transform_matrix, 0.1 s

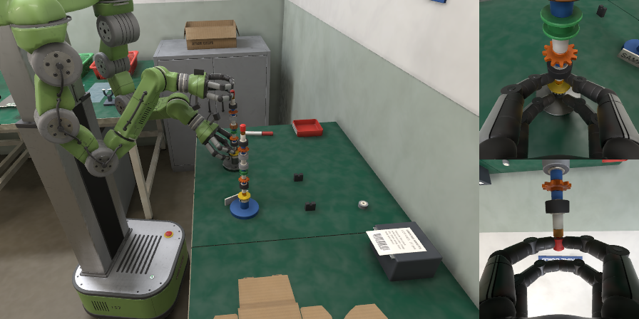R 522 5 299, 98 12 -14, -12 99 0, 7, tips 18 -12 130, 18 12 130, -18 5 129, -18 -5 129. L 499 7 55, 76 -21 -61, -26 -97 0, 11, tips 19 13 146, 18 -14 146, -18 -14 146, -18 13 146. Base. Camera 650 -981 678, -10 83 -55, 99 11 -2
right matrix: -0.142 -0.119 0.983 0.522 -0.014 0.993 0.119 0.005 -0.990 0.003 -0.143 0.299; gripper: 0.007; thumb: 0.018 -0.012 0.130; index: 0.018 0.012 0.130; middle: -0.018 0.005 0.129; ring: -0.018 -0.005 0.129
left matrix: 0.592 -0.262 0.762 0.499 -0.162 -0.965 -0.205 0.007 0.790 -0.002 -0.614 0.055; gripper: 0.011; thumb: 0.019 0.013 0.146; index: 0.018 -0.014 0.146; middle: -0.018 -0.014 0.146; ring: -0.018 0.013 0.146
base: 0.000 0.000 0.000

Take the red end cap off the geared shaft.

right matrix: -0.141 -0.119 0.983 0.523 -0.013 0.993 0.118 0.005 -0.990 0.003 -0.142 0.307; gripper: 0.000; thumb: 0.018 0.005 0.118; index: 0.018 -0.012 0.112; middle: -0.018 -0.019 0.110; ring: -0.018 0.019 0.111
left matrix: 0.607 -0.262 0.750 0.498 -0.166 -0.965 -0.202 0.008 0.777 -0.001 -0.630 0.044; thumb: 0.018 0.013 0.146; middle: -0.018 -0.013 0.146
